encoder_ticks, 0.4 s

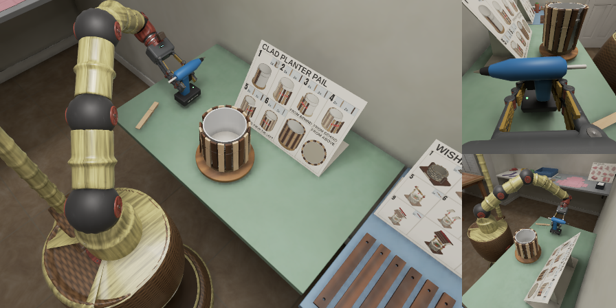R joints -45 55 1 71 -40 99 -38, 572 289 109, 2 -87 -50, -100 -4 3, 54. Torso joints 122. Base. Camera 23 -472 1001, 40 38 -83, 69 -72 0
1540,2674,2060,2859,1594,3177,1619,54,122,0,0,2048

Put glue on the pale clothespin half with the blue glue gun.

1584,2631,2074,2905,1746,3256,1662,53,122,0,0,2048
